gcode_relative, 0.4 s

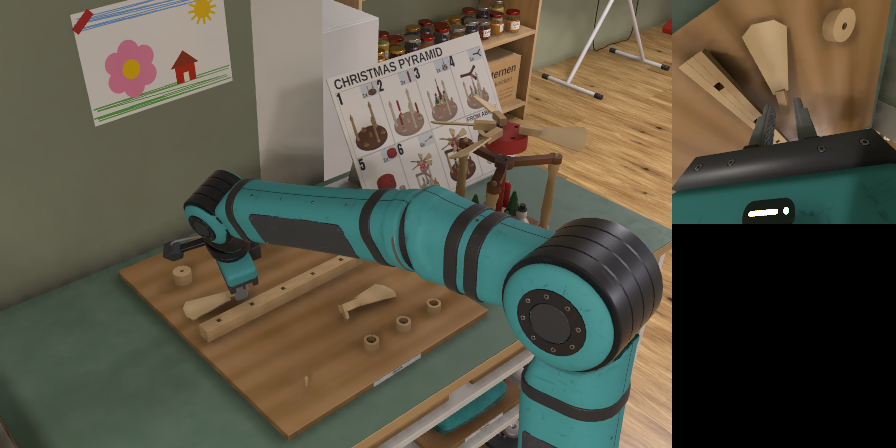R 671 -184 51, 21 -33 -92, 79 -50 36, 26. Camera -6 620 848, 43 -72 -55, -86 -52 0

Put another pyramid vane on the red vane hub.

G91 G1 X1.5 Y-3.1 Z-7.7
